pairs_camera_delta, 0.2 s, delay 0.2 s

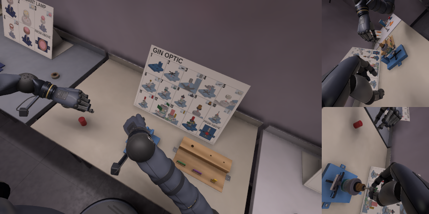R -77 98 638, 29 25 92, -68 -62 39, 1, tips 15 35 125, 16 58 126, 6 43 69, -10 41 61, -21 40 55. L -317 15 698, 36 40 84, -90 -8 43, 22, tips 15 -22 124, 15 -72 125, 7 -44 74, -10 -40 66, -22 -40 59. Camera 1647, 12 -56 -82

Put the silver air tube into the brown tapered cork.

R: position x=-2 y=+6 z=+8 rotation rx=+0.3 ry=+0.6 rz=-0.4 grip=-1 thumb thumb_x=+1 thumb_y=+6 thumb_z=-2 index index_x=+2 index_y=-7 index_z=-2 middle middle_x=+0 middle_y=+0 middle_z=+0 ring ring_x=+0 ring_y=-1 ring_z=+1 little little_x=+0 little_y=+0 little_z=+0 | L: position x=+0 y=+0 z=+0 grip=+1 thumb thumb_x=+0 thumb_y=+0 thumb_z=+0 index index_x=+0 index_y=+0 index_z=+0 middle middle_x=+0 middle_y=+0 middle_z=+0 ring ring_x=+0 ring_y=+0 ring_z=+0 little little_x=+0 little_y=+0 little_z=+0
